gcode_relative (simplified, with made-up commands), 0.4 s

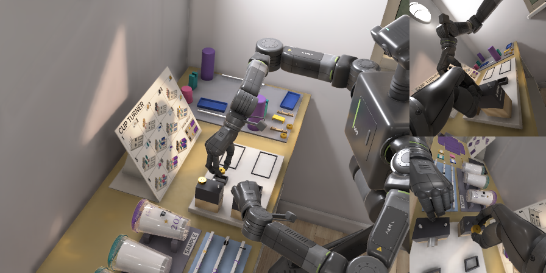R 490 -7 960, -8 11 -99, 83 56 0, 16, tips 14 32 124, 24 62 125, 6 64 125, -10 43 55, -22 42 50. L 416 83 920, 1 -54 -84, -4 84 -54, 0, tips 21 -44 80, 18 -45 123, 6 -43 75, -10 -40 67, -22 -39 60. Base. Camera 669 1136 2029, -8 -77 -63, -100 6 6

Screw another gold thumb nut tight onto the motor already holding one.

T1 G91 G1 X4.5 Y20.9 Z-11.0 A0.3 B-0.3 C4.7 S0.6
T1 M100 (thumb) 1.1 2.3 -2.4
T1 M100 (index) -0.2 -0.2 -0.5
T1 M100 (middle) -0.4 -2.2 -1.7
T2 G91 G1 X0.2 Y0.5 Z-0.1
T2 M100 (index) -0.1 -1.0 0.2
